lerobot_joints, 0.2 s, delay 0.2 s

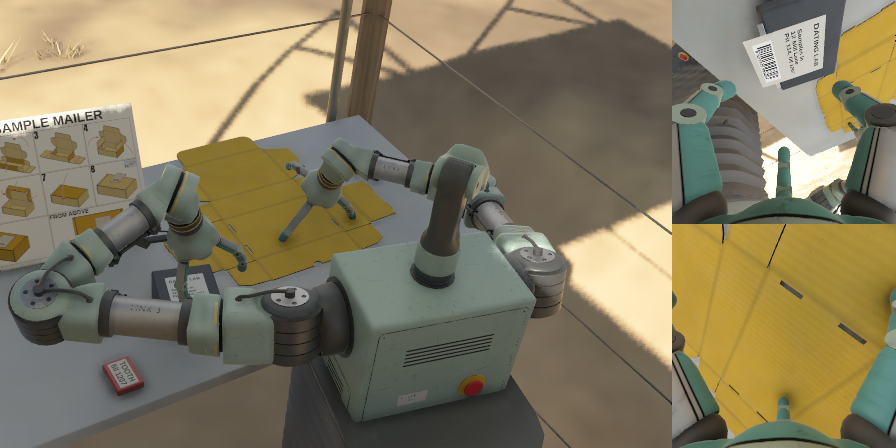R joints 76 17 -83 73 -147 82 23, 680 -62 23, 45 10 -89, -87 -20 -46, 142, tips 0 -109 127, 95 54 129, -96 54 129. L joints 78 72 -61 136 -113 102 46, 366 262 170, 17 -30 -94, 96 27 9, 116, tips 0 66 147, 57 -33 147, -57 -33 146. Torso joints 306. Base. Camera -840 597 1291, 71 -34 -62, -35 -93 12
{"right_j1.pos": 76.0, "right_j2.pos": 17.3, "right_j3.pos": -82.8, "right_j4.pos": 73.2, "right_j5.pos": -146.7, "right_j6.pos": 82.0, "right_j7.pos": 22.7, "right_grip.pos": 100, "right_thumb_x.pos": 0.0, "right_thumb_y.pos": -108.7, "right_thumb_z.pos": 127.4, "right_index_x.pos": 95.1, "right_index_y.pos": 53.7, "right_index_z.pos": 129.3, "right_middle_x.pos": -96.1, "right_middle_y.pos": 53.9, "right_middle_z.pos": 128.6, "left_j1.pos": 78.3, "left_j2.pos": 72.4, "left_j3.pos": -61.2, "left_j4.pos": 135.6, "left_j5.pos": -113.0, "left_j6.pos": 102.3, "left_j7.pos": 46.3, "left_grip.pos": 82, "left_thumb_x.pos": 0.0, "left_thumb_y.pos": 66.4, "left_thumb_z.pos": 146.6, "left_index_x.pos": 57.3, "left_index_y.pos": -33.1, "left_index_z.pos": 146.7, "left_middle_x.pos": -57.2, "left_middle_y.pos": -33.0, "left_middle_z.pos": 146.4, "t1.pos": 306.5, "forward.pos": 0.0, "left.pos": 0.0, "turn_left.pos": 0.0}

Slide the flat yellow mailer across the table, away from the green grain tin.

{"right_j1.pos": 74.4, "right_j2.pos": 27.9, "right_j3.pos": -85.7, "right_j4.pos": 98.7, "right_j5.pos": -154.0, "right_j6.pos": 89.2, "right_j7.pos": 34.9, "right_grip.pos": 100, "right_thumb_x.pos": 0.0, "right_thumb_y.pos": -108.5, "right_thumb_z.pos": 127.5, "right_index_x.pos": 96.0, "right_index_y.pos": 57.9, "right_index_z.pos": 127.0, "right_middle_x.pos": -93.9, "right_middle_y.pos": 57.8, "right_middle_z.pos": 128.8, "left_j1.pos": 78.3, "left_j2.pos": 72.4, "left_j3.pos": -61.2, "left_j4.pos": 135.5, "left_j5.pos": -113.0, "left_j6.pos": 102.3, "left_j7.pos": 46.2, "left_grip.pos": 82, "left_thumb_x.pos": 0.0, "left_thumb_y.pos": 66.4, "left_thumb_z.pos": 146.9, "left_index_x.pos": 57.6, "left_index_y.pos": -33.4, "left_index_z.pos": 146.6, "left_middle_x.pos": -57.9, "left_middle_y.pos": -32.7, "left_middle_z.pos": 146.6, "t1.pos": 306.3, "forward.pos": 0.0, "left.pos": 0.0, "turn_left.pos": 0.0}
